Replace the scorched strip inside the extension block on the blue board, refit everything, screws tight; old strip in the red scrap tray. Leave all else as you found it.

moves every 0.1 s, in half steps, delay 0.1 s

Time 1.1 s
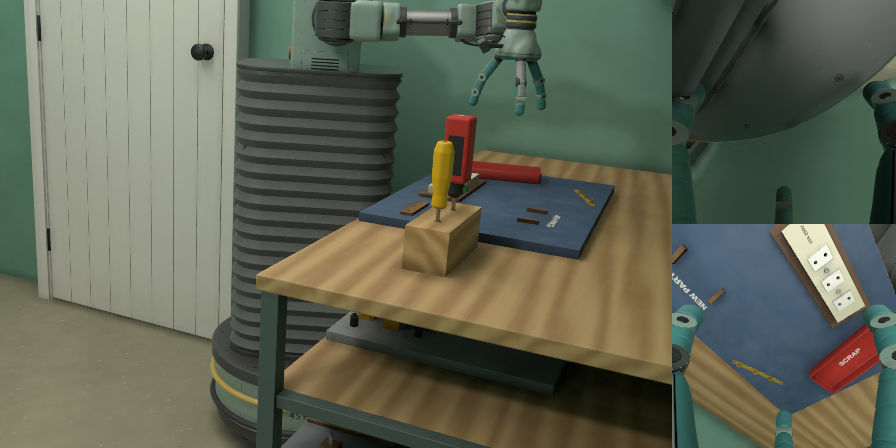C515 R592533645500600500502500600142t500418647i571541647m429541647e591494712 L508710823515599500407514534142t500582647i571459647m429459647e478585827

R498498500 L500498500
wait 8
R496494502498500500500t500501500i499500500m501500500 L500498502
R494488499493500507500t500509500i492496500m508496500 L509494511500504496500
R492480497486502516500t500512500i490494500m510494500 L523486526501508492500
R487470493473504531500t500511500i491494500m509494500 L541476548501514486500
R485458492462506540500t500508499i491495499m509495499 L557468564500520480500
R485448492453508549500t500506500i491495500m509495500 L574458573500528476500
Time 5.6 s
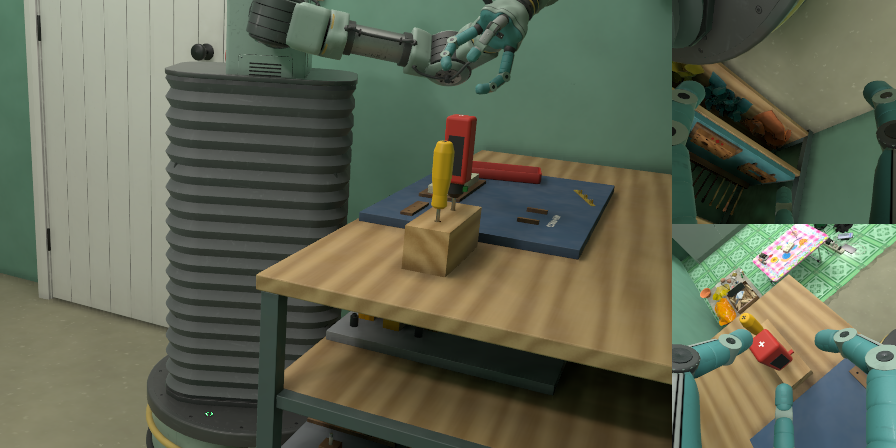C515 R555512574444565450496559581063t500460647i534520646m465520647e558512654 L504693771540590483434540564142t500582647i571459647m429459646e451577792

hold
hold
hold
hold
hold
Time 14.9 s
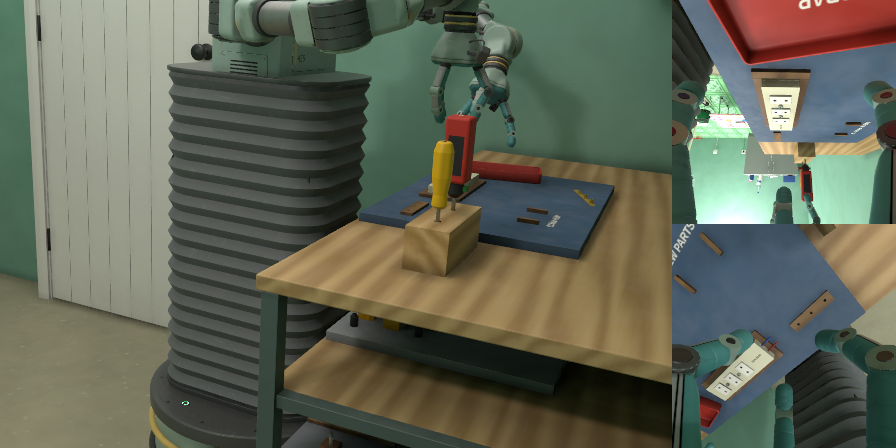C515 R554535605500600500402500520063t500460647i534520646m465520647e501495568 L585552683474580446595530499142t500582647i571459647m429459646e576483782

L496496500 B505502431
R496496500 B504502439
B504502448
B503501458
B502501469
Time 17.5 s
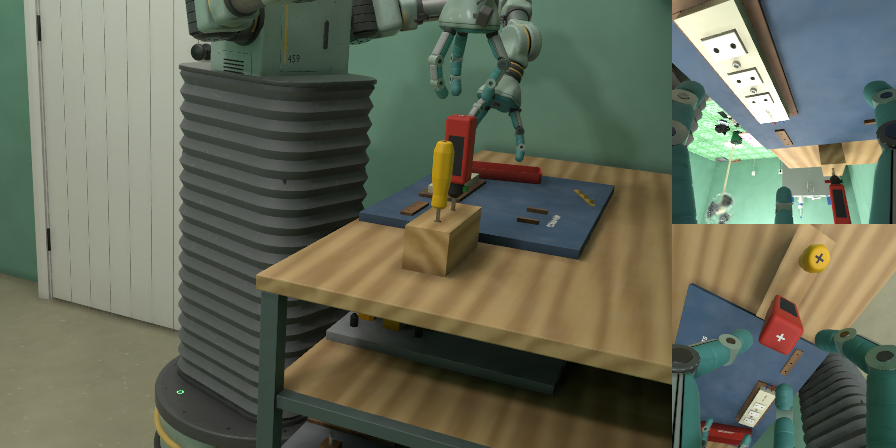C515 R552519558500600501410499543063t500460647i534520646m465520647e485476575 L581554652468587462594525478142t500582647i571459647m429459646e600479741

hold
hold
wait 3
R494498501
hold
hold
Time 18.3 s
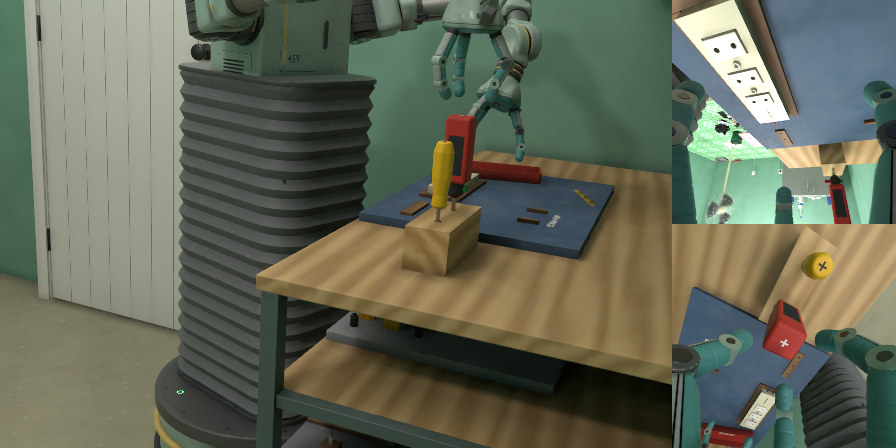C515 R553519557500600500410500543063t500460647i534520646m465520647e486476575 L581554652468587462594525478142t500582647i571459647m429459646e600479741

hold
R496514502
R496530502
R496556502
R496572500500498500500e503560490
R496590500
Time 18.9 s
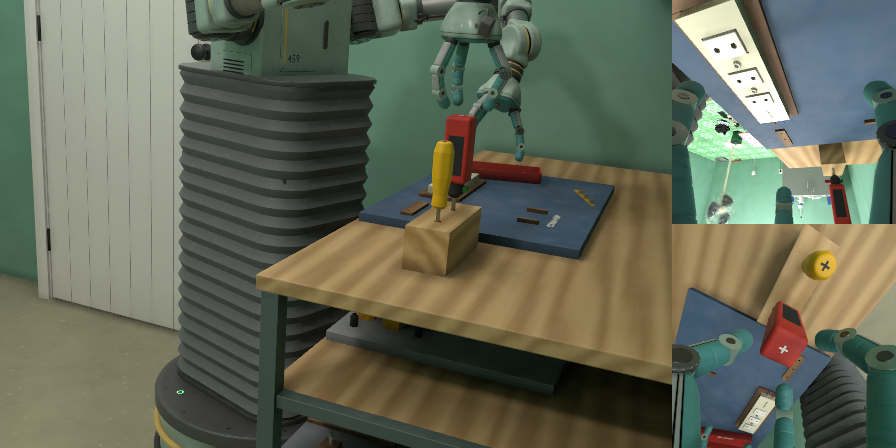C515 R553524557500600500410500543063t500460647i534520646m465520647e485480574 L581554652468587462594525478142t500582647i571459647m429459646e600479741

R496594502
R496590502
R496582502
R498564502
R498544502
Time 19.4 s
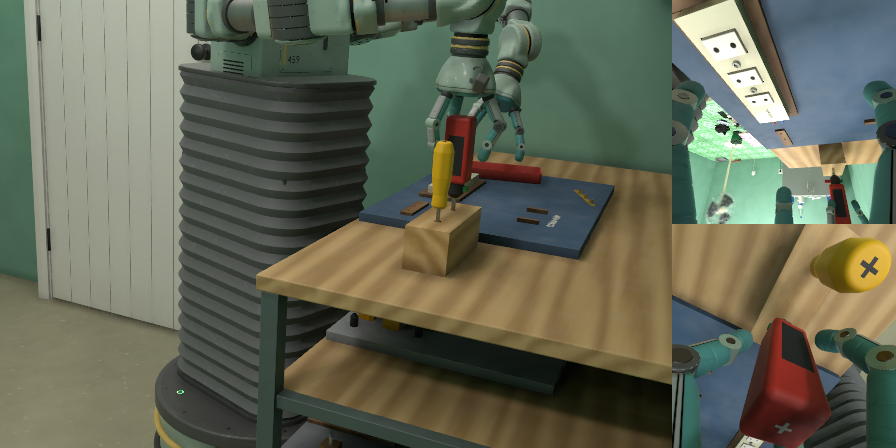C515 R553545557500600500410500543063t500460647i534520646m465520647e484495571 L581554652468587462594525478142t500582647i571459647m429459646e599479741

R498522502
hold
R496500500
Rt500505500i497498501m504498500
R496498500500498500500i496498501m505497500
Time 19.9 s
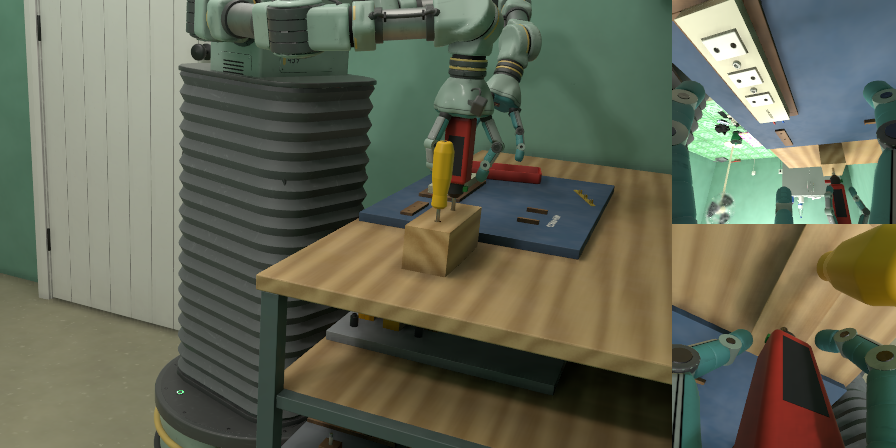C515 R553551558500600500410500543063t500460647i534520646m465520647e484499571 L581554652468587462594525478142t500582647i571459647m429459646e599479741

Rt500505500i496498500
Rt500505500i495497500m505497500
Rt500505500i495497500m505497500
Rt500505500m505497500
Rt500505500i499500500m502499500
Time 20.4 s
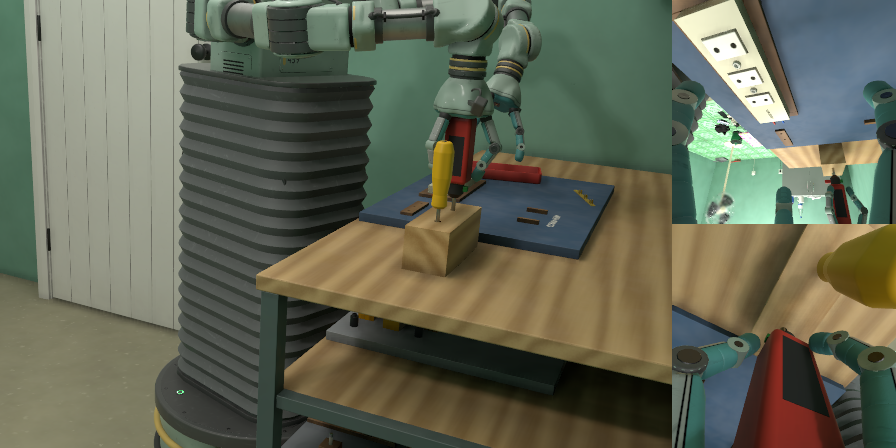C515 R553551557500600500409500542049t500468647i529516647m472516647e484499571 L581554652468587462594525478142t500582647i571459647m429459646e599479741

Rt500505500i500501500m500500499
Rt500506498i491495497m509495497
Rt500516493i476486489m524486489
Rt500526486i464479478m536479478
Rt500528485i462479475m538479475
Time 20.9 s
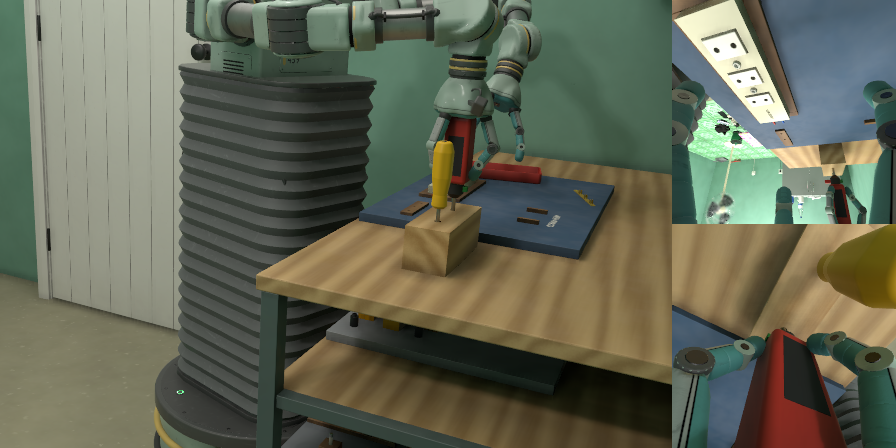C515 R553551557500600500409500542042t500473646i527515647m474514646e484499571 L581554652468587462594525478142t500582647i571459647m429459646e599479741

hold
hold
Rm537481475
hold
R496492502
hold
hold
R496494500
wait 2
R496480502
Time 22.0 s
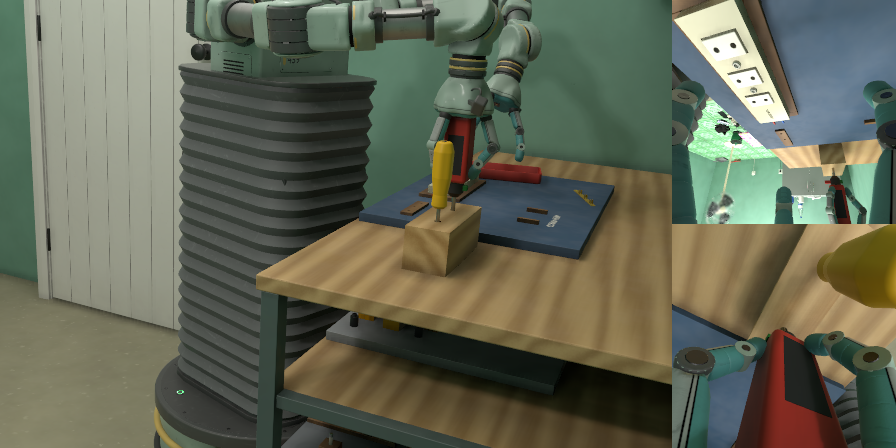C515 R553551557500600500409500542040t500475646i526514646m475513646e483498571 L581554652468587462594525478142t500582647i571459647m429459646e599479741

R496460502i462481476m538482476
R498432502 L496498502
R496410502 L496498502
R496400502
R496402502
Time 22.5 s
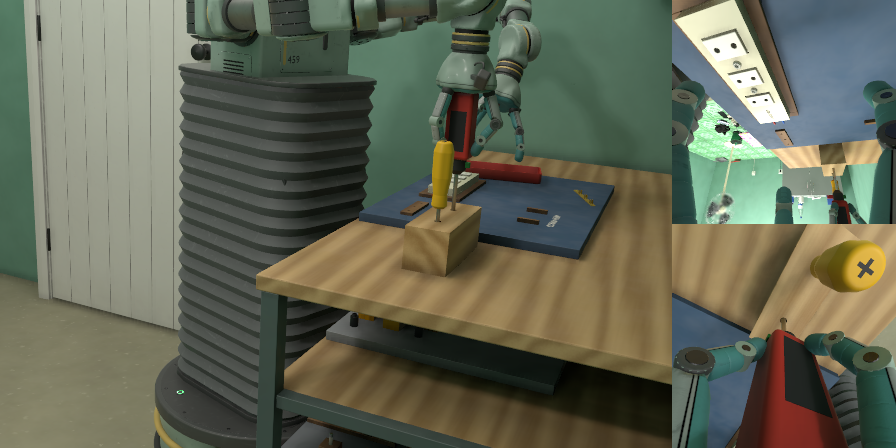C515 R553539558500600500409500542040t500475645i526514646m475514646e484492571 L581554652468587462594525478142t500582647i571459647m429459646e599479741

R496422502
R496444502500502500500
R497472512500510500500i461482475m538482475
R497490526500522500500
R499504550500540500500e502526498
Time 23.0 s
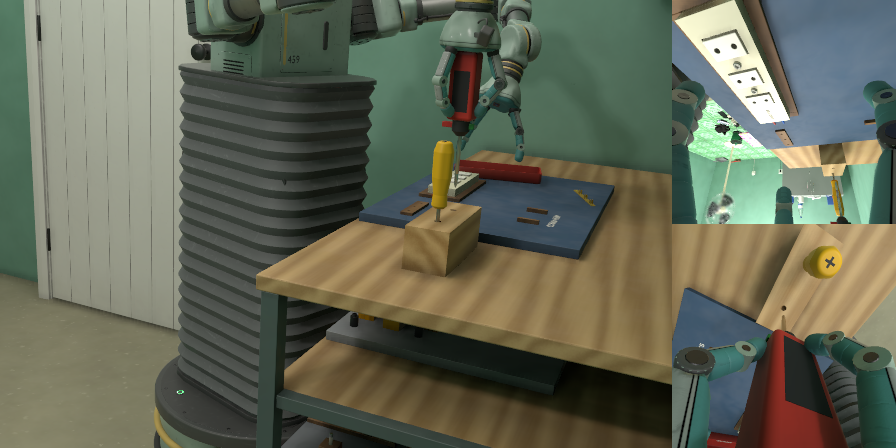C515 R553526559500600500411500545040t500475645i526514646m475514646e485481573 L581555652468587462594525478142t500582647i571459647m429459646e599480741

R499510568500556500500e506534497
R501512584500568500500e504530500
R499514591500574500500e510526503
R500512597502578498500e508520503
R500514597502580498500e519524508
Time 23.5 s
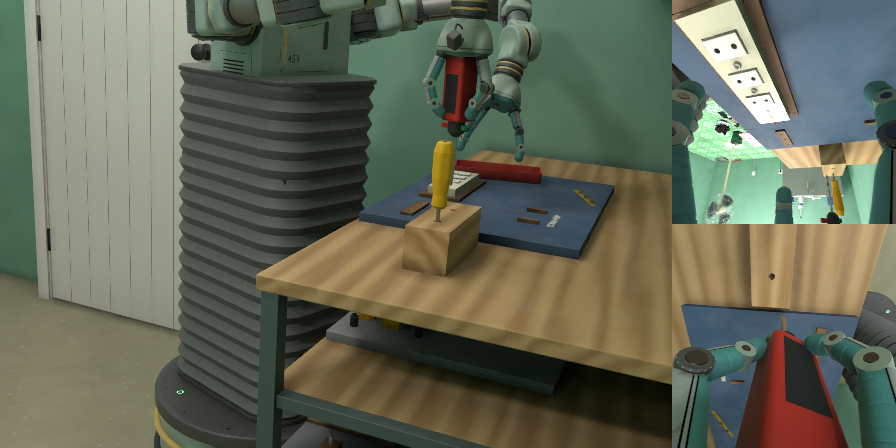C515 R554529575500600500441500581040t500475645i526514646m475514646e485487572 L581555652468587462594525478142t500582647i571459647m429459646e599479741

R500514597502580500500e521518512
R500514597502580500500e526522515
R500514597502580500500e530518519
R500514595500580500500e533520523
R502512594502580500500e537516526
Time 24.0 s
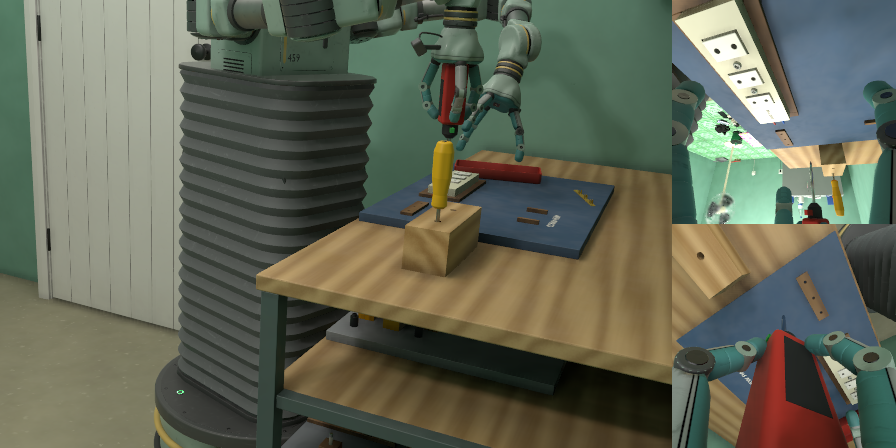C515 R554533595501600500494500600040t500475645i526514646m475514646e489491574 L581555652468587462594525478142t500582647i571459647m429459646e600479741

R500512595502578500500e535520527
R501510588502574500500m539483475e535516529
R498512579500566500500e533518527
R498508559500550500500e524508522 Le501504494
R498502540500534500500e518502516
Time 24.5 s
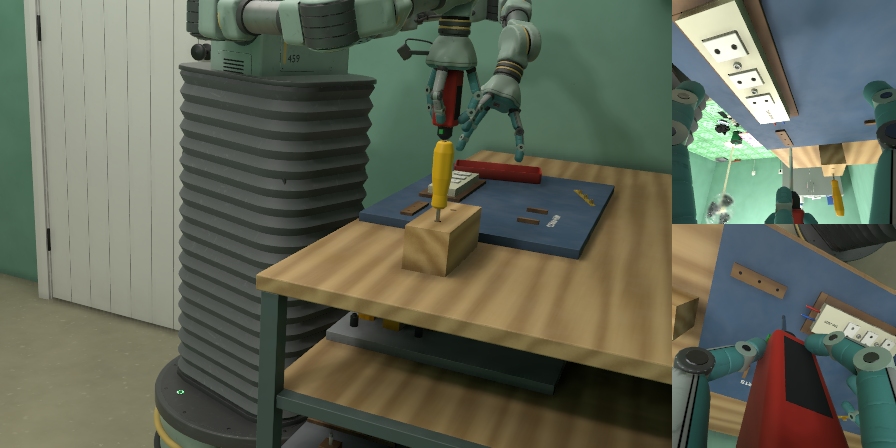C515 R555537618500600500554500584040t500475645i526514646m475514646e497496580 L581555652468587462594525478142t500582647i571459647m429459646e600479741

R498500520502520500500t500525487i460482475e511504509
Re504504504
hold
hold
hold
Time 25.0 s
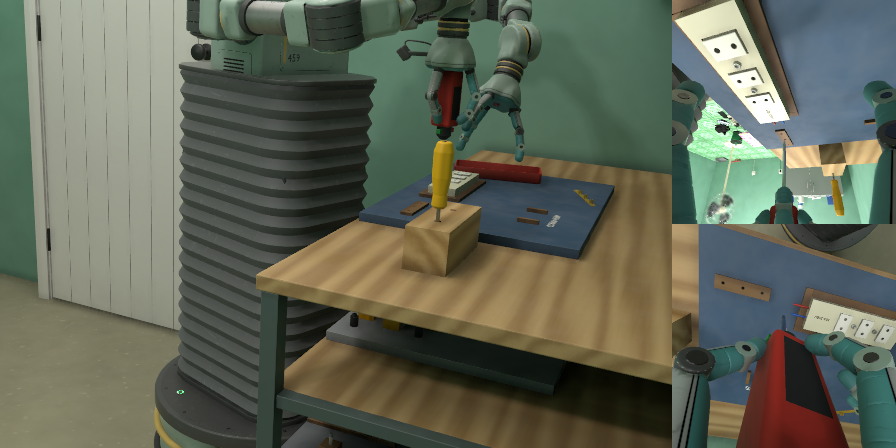C515 R555538621500600501564499577040t500475645i526514646m475514646e499496582 L581554652468587462594525478142t500582647i571459647m429459646e600479741

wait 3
Ri460483474
hold
hold
L485496488
L473496477
L464496466
R496496498 L464496464
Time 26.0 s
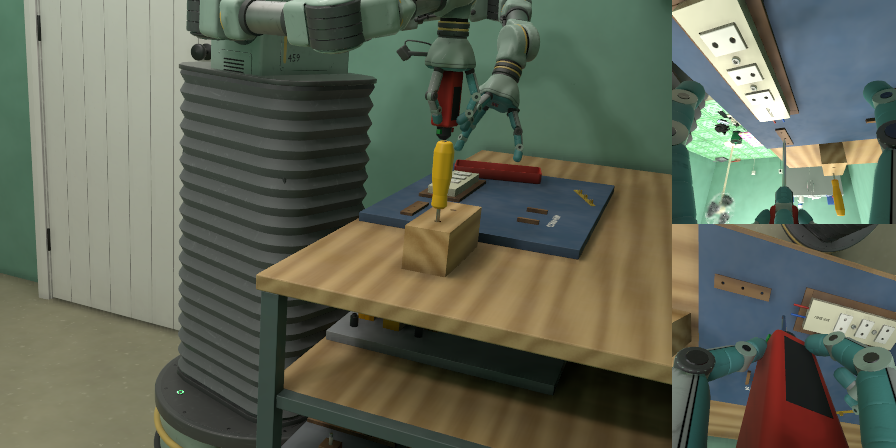C515 R555538621500600501564499577040t500475645i526515646m475514646e499496582 L580554651468587462594525478142t500582647i571459647m429459646e600479739

Ri459482473m540483474 L469496469
L473496477
L480496482
L482496484
Rt500524488 L487496487
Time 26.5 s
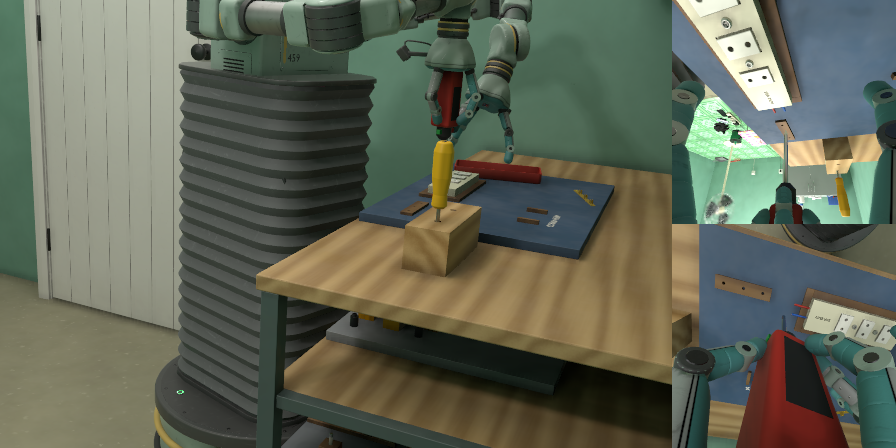C515 R555538621500600501564499577040t500475645i526514646m475514646e499496582 L573554643468587462594525478142t500582647i571459647m429459646e600477731

L491498493
hold
hold
hold
R503496514 L507498513
R509498529 L519498528t500496500i497502500m504502500
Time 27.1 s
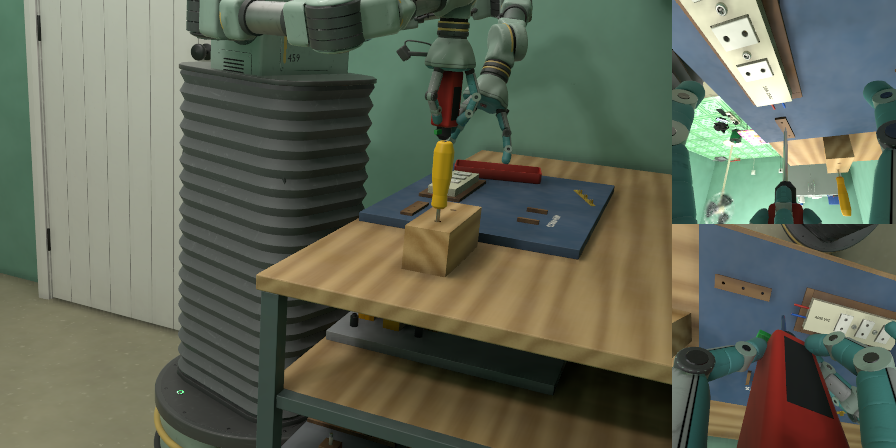C515 R555538621500600501564499577040t500475645i526515646m475514646e499496582 L572554642468587462594525478142t500582647i571459647m429459647e600477729

R520498554 L533498547502500498500t500488500i490506500m510506500
R530500575 L541500562504502496500i490506500m510506500
R538500593 L546502580511508489500t500491500i491505500m509506500
R541502602 L552506593516512482500t500494500i491505500m509506500e492504557
R541500606 L555506601520514478500t500494500i491505500m510506500e492514557
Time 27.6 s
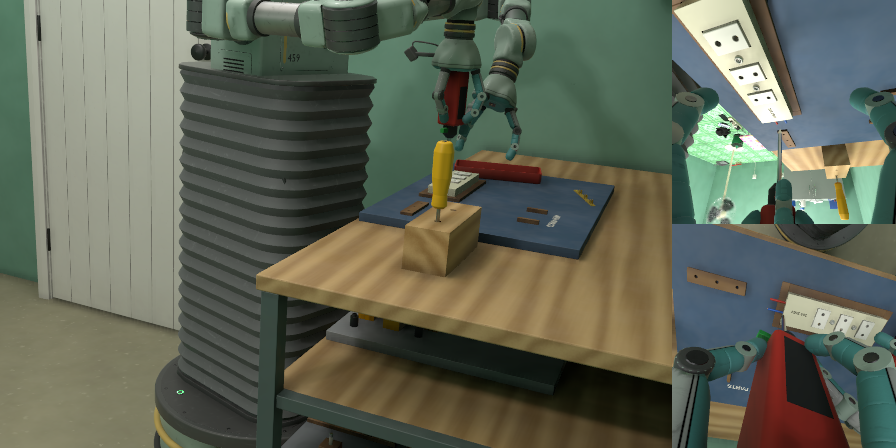C515 R561539634500600501564499577040t500475645i526515646m475514646e507496591 L580555653470588464595523477122t500570647i560466647m441466647e600478740

R541500604502500498500e555490585 L555508605522514478500t500494500i491505500m509505500e490516559
R538498597 L555506605522516478500t500493500i497502500m504502500e488514560
R533500583 L555508607522516478500t500493500i497502500m503502500e486518558
R523498562 L555510607522516476500t500499500i499500500m501501500e485524554
R514498543t500523489i459483474m541484474 L555508605522514476500t500496500i487507499m513507499e483522554
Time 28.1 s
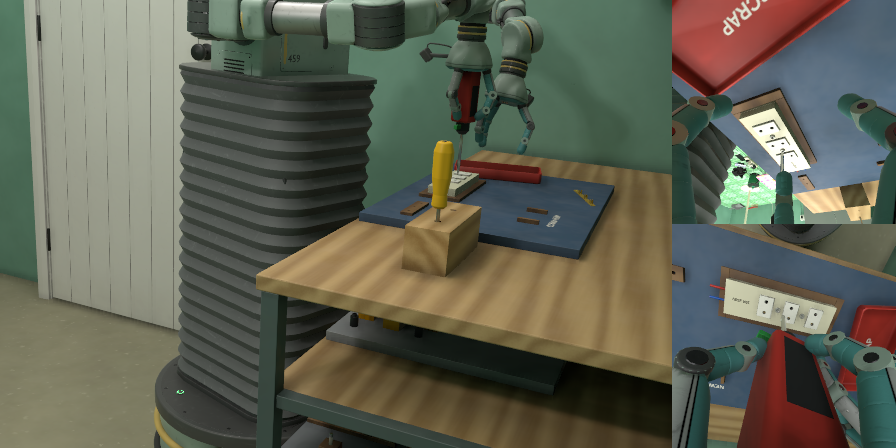C515 R571540657500600501564499577040t500475645i526515646m475514646e519495610 L593558677483597482594511468100t500559647i550471647m451472647e597481755

R506496521 L550508597522514478500t500500499i498501500m501500500e485520546
L545506586520512480500t500496500i496502500m504502500
R496496500 L535504565514510484500t500498500i504498500m495497500
L523502544509506489500e492518521
L510500523506504495500
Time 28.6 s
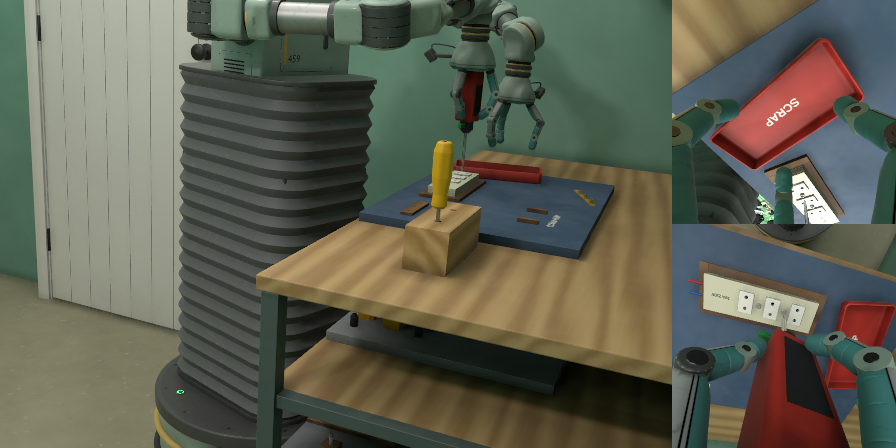C515 R573540662501600501564498577040t500475645i526515646m475514646e521495615 L606560699497600498592501460090t500556647i545474647m456474647e592485767

L503498510504502498500
hold
hold
hold
L496496500
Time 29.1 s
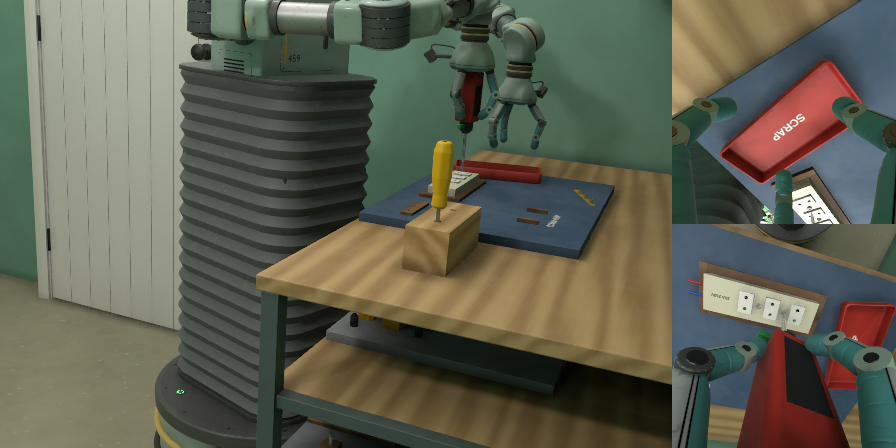C515 R573540662501600501564498577040t500475645i526515646m475514646e521495615 L608560702500600500591500458093t500555647i547473647m453473647e592487769

Rt500522489i459484474m540484474
R496498500
R494502501
R494508503
R496512500
R496512500
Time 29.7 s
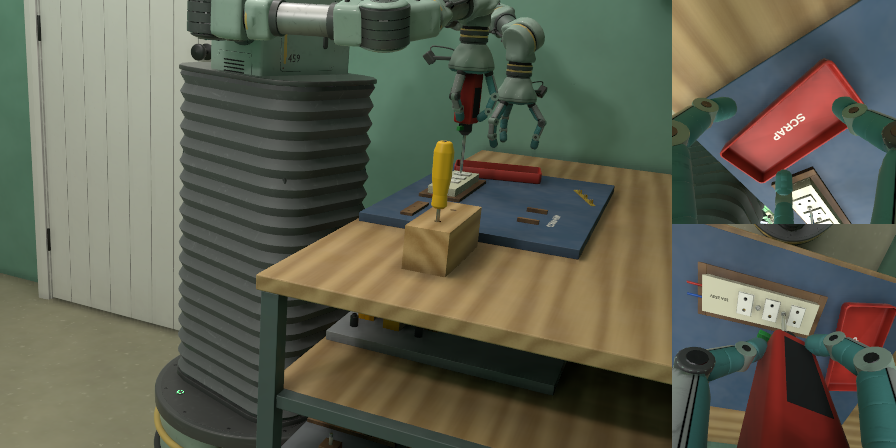C515 R573542663501600501564498577040t500475645i526515646m475514646e521496615 L608560702500600500591500458093t500555647i547473647m453473647e592487769

R496512500
R498514500
hold
Rt500521490i459485474m540485475
R498512498
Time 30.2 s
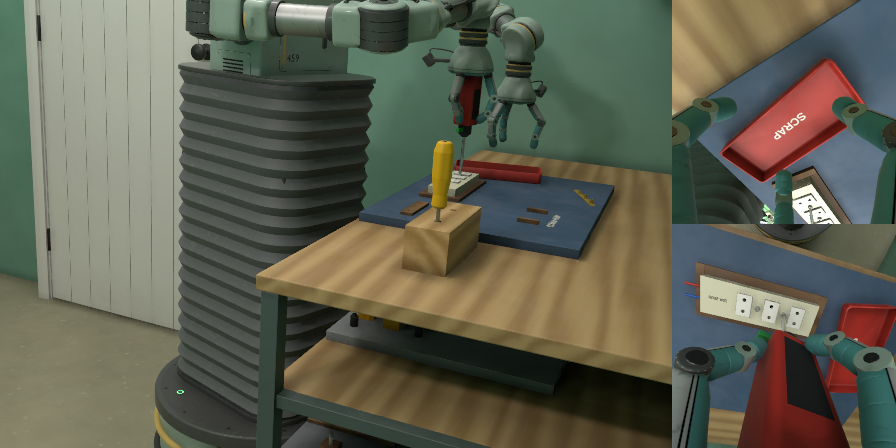C515 R573543663501600501564498577040t500475645i526515646m475514646e521497615 L607560702500600500591500458093t500555647i547473647m453473647e592487769

hold
hold
hold
hold
hold
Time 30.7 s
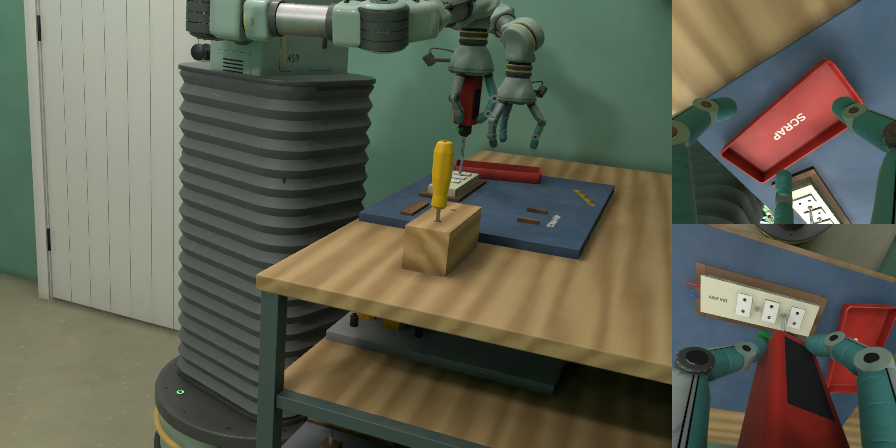C515 R573542663501600501564498577040t500475645i526515646m475514646e521497615 L607560702500600500591500458093t500555647i547473647m453473647e592487769

hold
R498512500t500526486i463479476m536479476
hold
hold
hold
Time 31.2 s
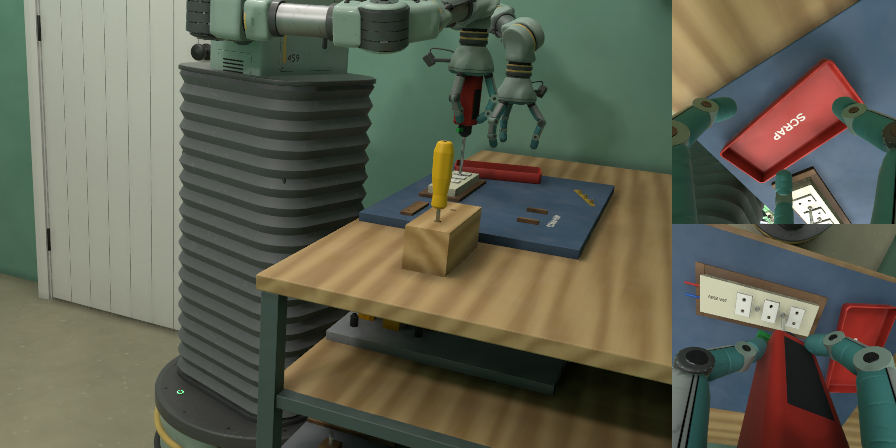C515 R573542663501600502564498577039t500475645i526514646m475513646e521497615 L607560702500600500591500458093t500555647i547473647m453473647e592487769

hold
R496502498
R496496498
R498490498
R496486498
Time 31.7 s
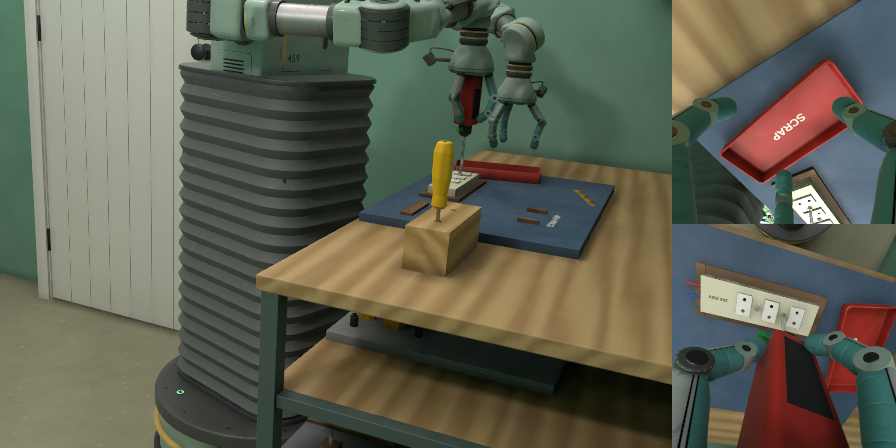C515 R573542663501600501564498577039t500475645i526514646m475513646e521497615 L608560702500600500591500458093t500555647i547473647m453473647e592487769

hold
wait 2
Rm537481476
hold
R498496500
R498500502500498500500
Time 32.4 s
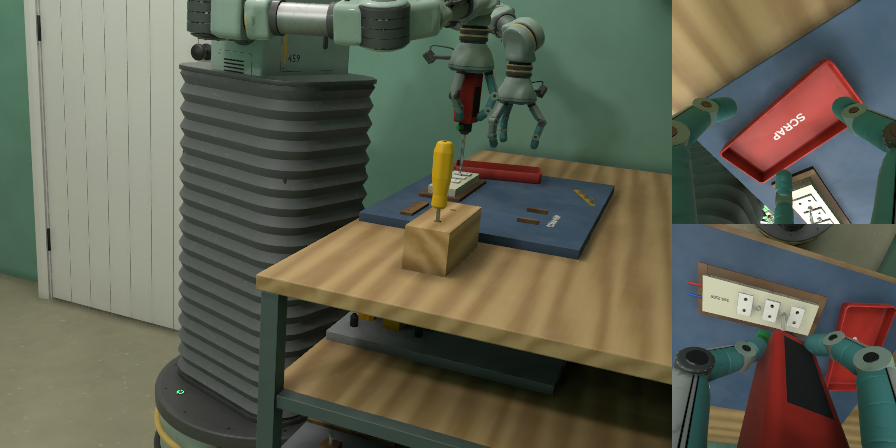C515 R573541663501600501564498577039t500475645i526514646m475514646e521496615 L608560702500600500591500458093t500555647i547473647m453473647e592487769

R500506502
R498512502
R498512500
R496514500
hold
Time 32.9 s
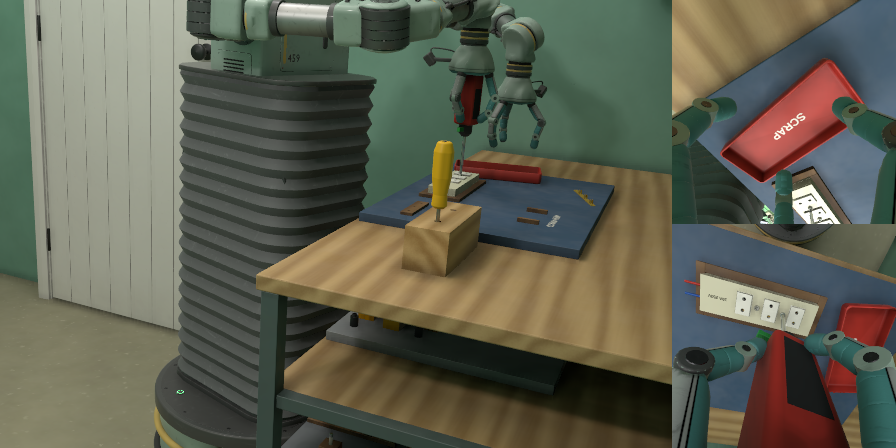C515 R573542663501600501563498577039t500475645i526514646m475514646e521496615 L607560702500600500591500458093t500555647i547473647m453473647e592487769

hold
hold
hold
R498512498
hold
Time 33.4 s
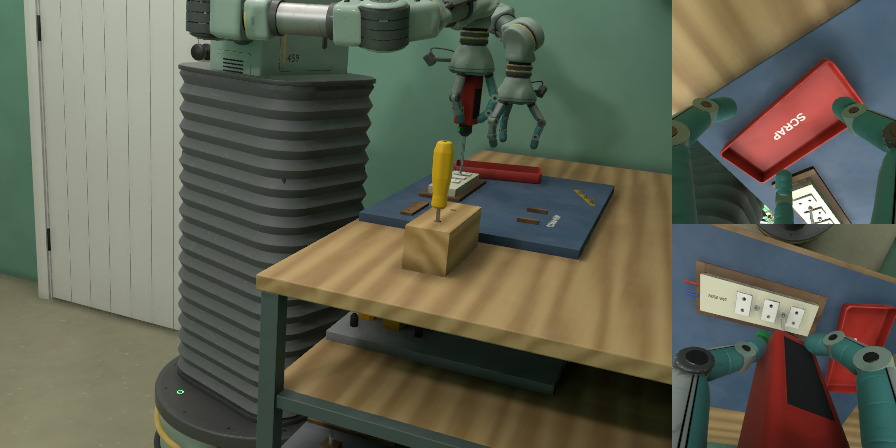C515 R573542663501600501563499577039t500475645i526514646m475514646e521496616 L607560702500600500591500458093t500555647i547473647m453473647e592487769

hold
hold
R498504498
R498494500
R496490500
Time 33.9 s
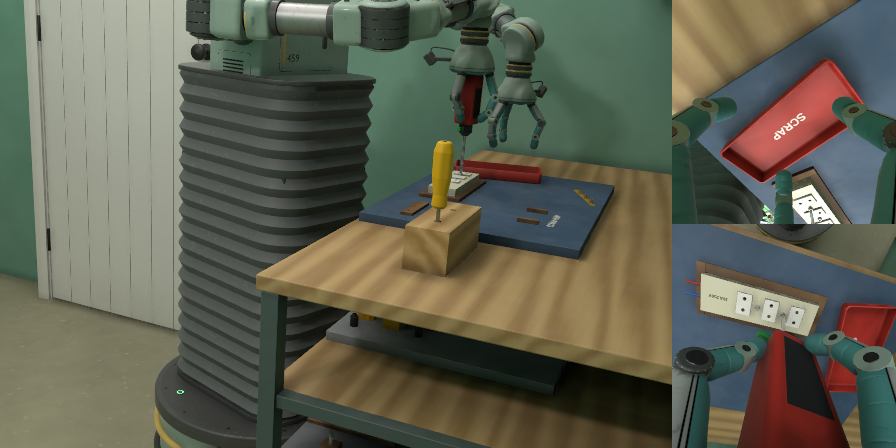C515 R573542663501600501563499577039t500475645i526514646m475514646e521496616 L607560702500600500591500458093t500555647i547473647m453473647e592487769

R496486500
hold
hold
hold
hold
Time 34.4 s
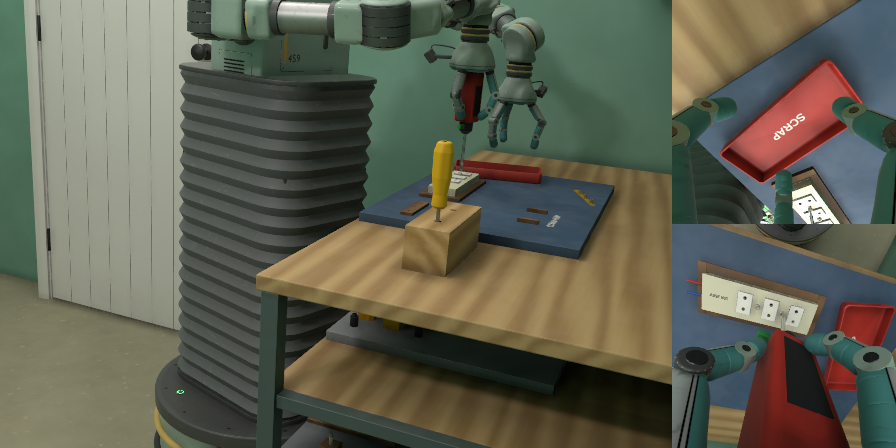C515 R573541663501600501563499577039t500475645i526514646m475514646e521495615 L607560702500600500591500458093t500555647i547473647m453473647e592487769

hold
R496498498
R496504498502502500500
R496508498
R496510498
R496512500
R496514500
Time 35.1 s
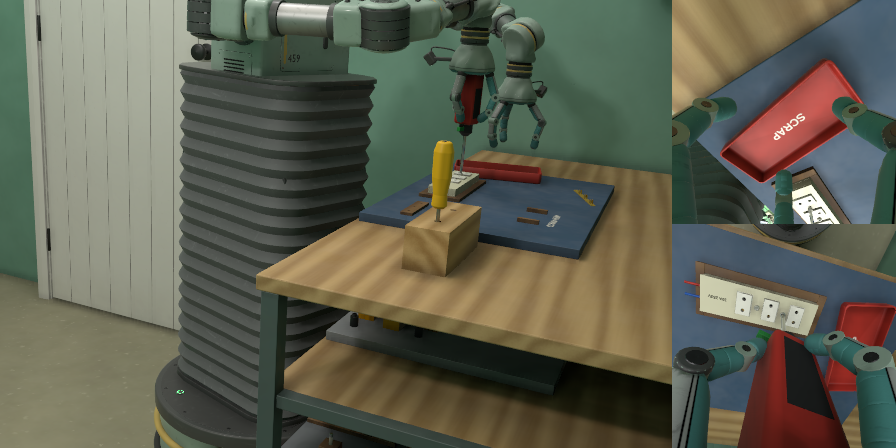C515 R573542663501600502564498577039t500475645i526514646m475514646e521496615 L607560702500600500591500458093t500555647i547473647m453473647e592487769

R496512500500500500500
hold
hold
hold
hold
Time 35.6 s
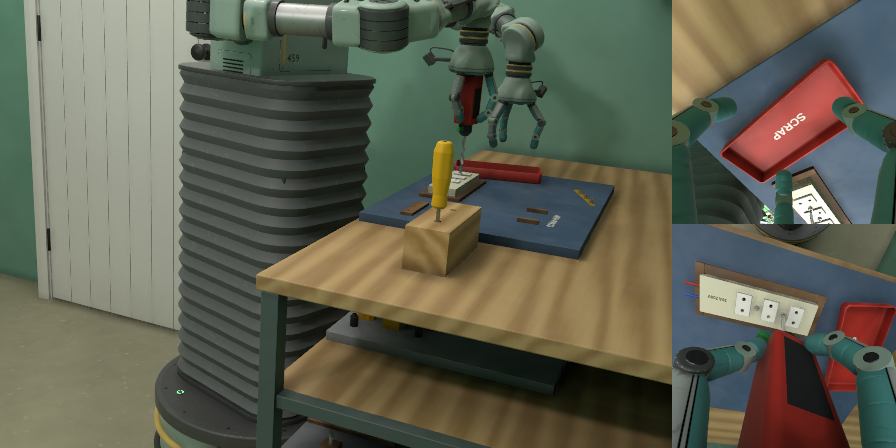C515 R573542663501600502564497577039t500475645i526514646m475514646e521497615 L607560702500600500591500458093t500555647i547473647m453473647e592487769

hold
hold
hold
hold
hold
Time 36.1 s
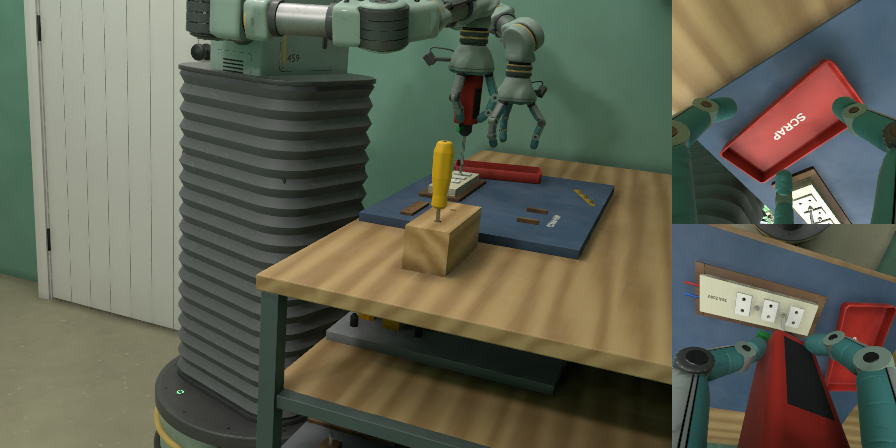C515 R573542663501600502564497577039t500475645i526514646m475514646e521497615 L607560702500600500591500458093t500555647i547473647m453473647e592487769

hold
hold
R498510500
hold
hold
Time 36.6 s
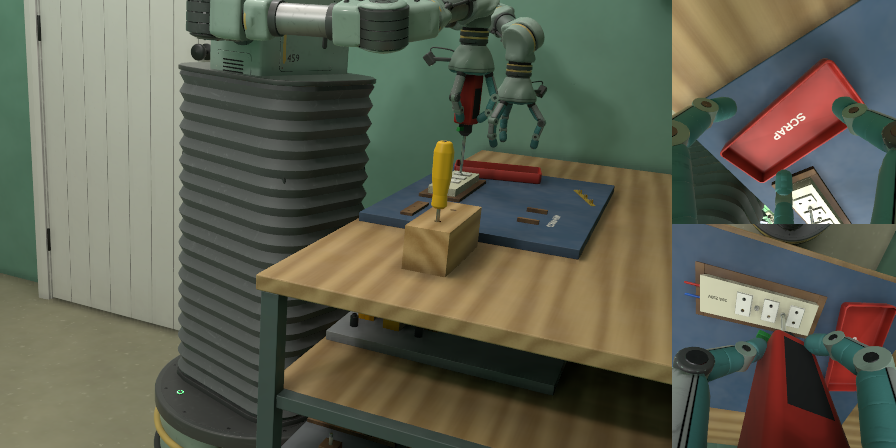C515 R573542663501600502564498577039t500475645i526514646m475514646e521497615 L607560702500600500591500458093t500555647i547473647m453473647e592487769

R496510500
hold
R496508500
hold
hold
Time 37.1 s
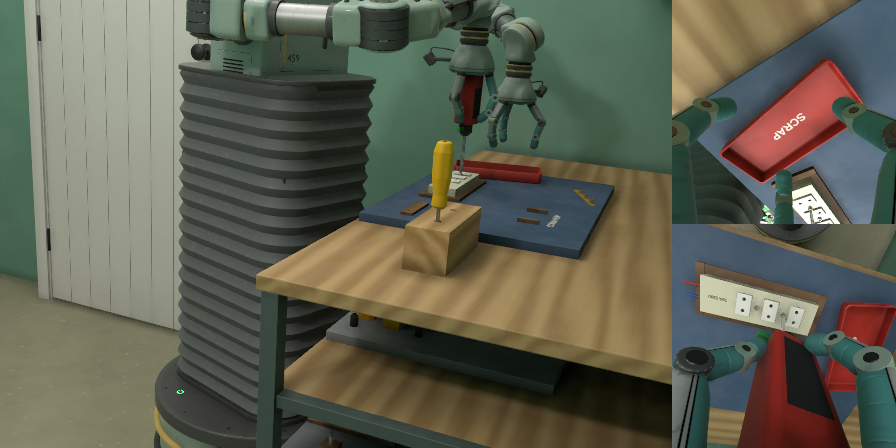C515 R573542663501600502564498577039t500475645i526514646m475514646e521497615 L607560702500600500591500458093t500555647i547473647m453473647e592487769

R496510498
hold
hold
hold
hold
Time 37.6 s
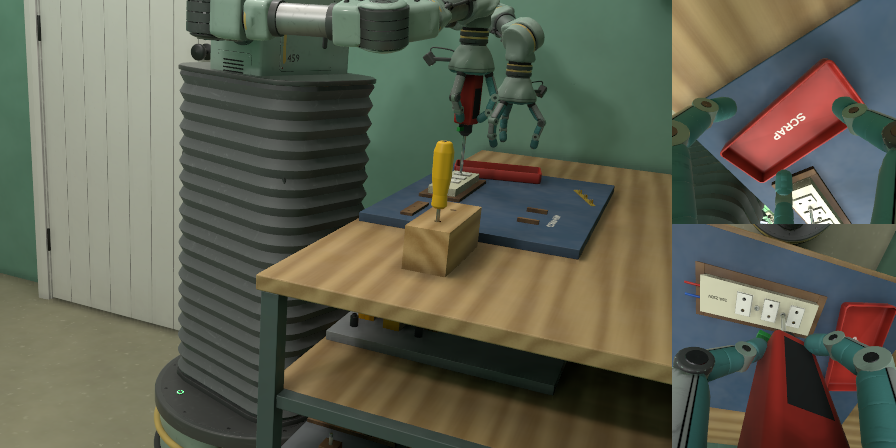C515 R573542663501600502564497577039t500475645i526514646m475514646e521497615 L607560702500600500591500458093t500555647i547473647m453473647e592487769

hold
hold
hold
Rm536479476
hold
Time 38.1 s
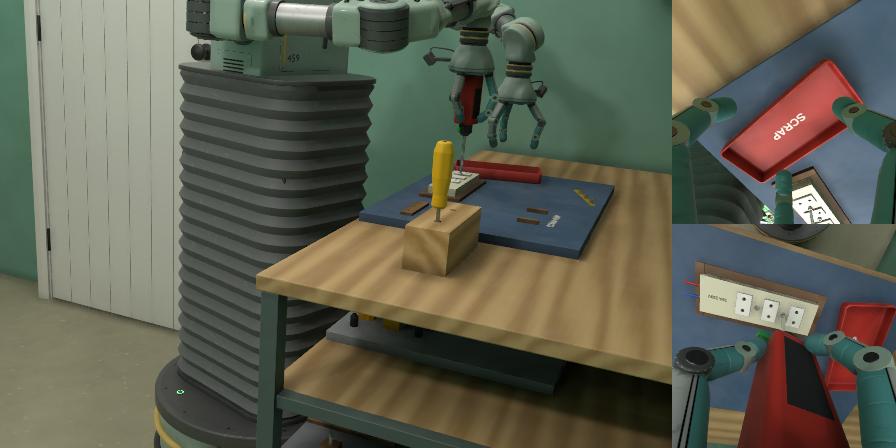C515 R573542663501600502564497577039t500475645i526514646m475514646e521497615 L607560702500600500591500458093t500555647i547473647m453473647e592487769

R498508500
hold
hold
hold
hold
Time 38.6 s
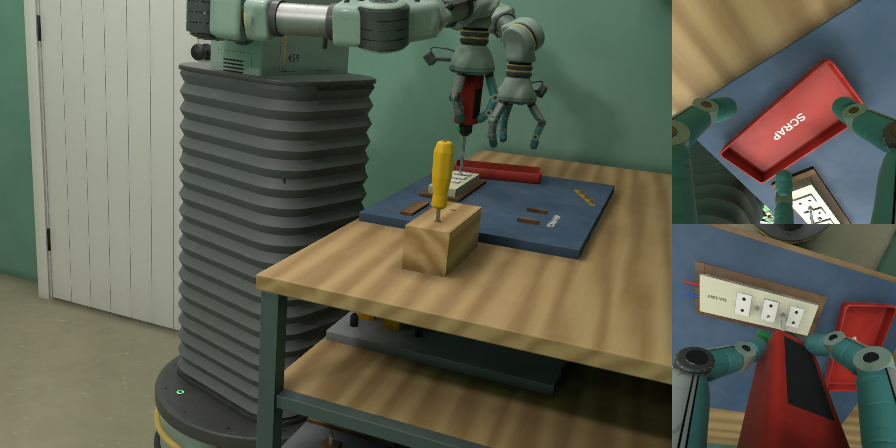C515 R573542663501600502564497577039t500475645i526514646m475513646e521497615 L607560702500600500591500458093t500555647i547473647m453473647e592487769

hold
R496510500
hold
hold
Rm537481476
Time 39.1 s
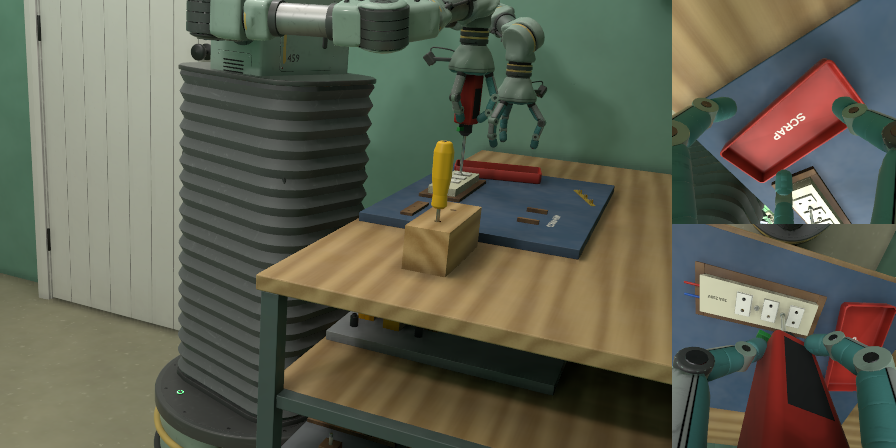C515 R573542663501600502564497577039t500475645i526514646m475513646e521497615 L607560702500600500591500458093t500555647i547473647m453473647e592487769

hold
R498508500
hold
hold
R496510500
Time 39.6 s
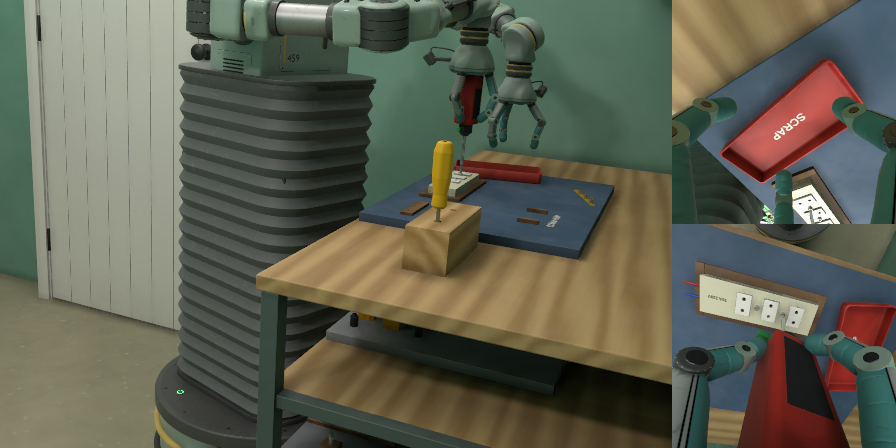C515 R573542663501600502564497577039t500475645i526514646m475514646e521497615 L607560702500600500591500458093t500555647i547473647m453473647e592487769

hold
hold
hold
R498506500
R498502500
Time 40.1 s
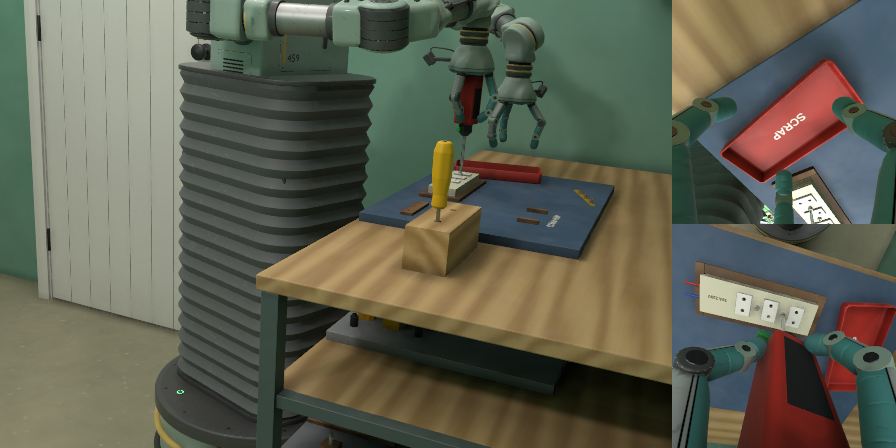C515 R573542663501600502564498577039t500475645i526514646m475514646e521497615 L607560702500600500591500458093t500555647i547473647m453473647e592487769

R496498500
R496494500
hold
hold
hold
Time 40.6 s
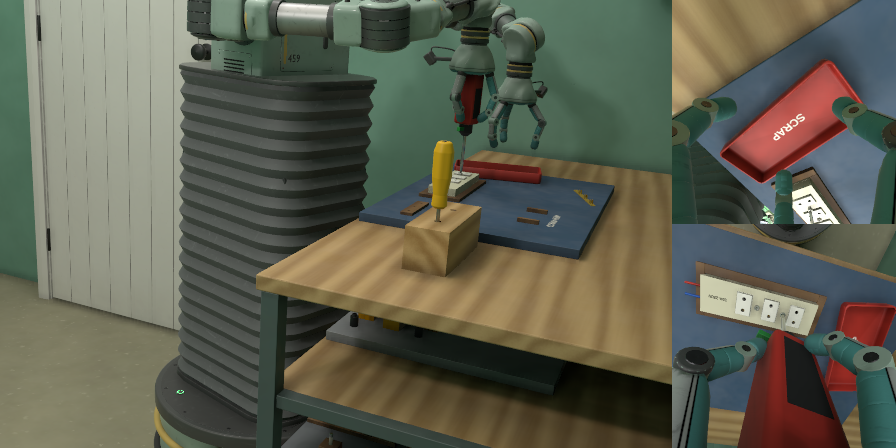C515 R573542663501600502564498577039t500475645i526514646m475514646e521496615 L608560702500600500591500458093t500555647i547473647m453473647e592487769

R496492500
hold
R496488498
R496486498
R496486500
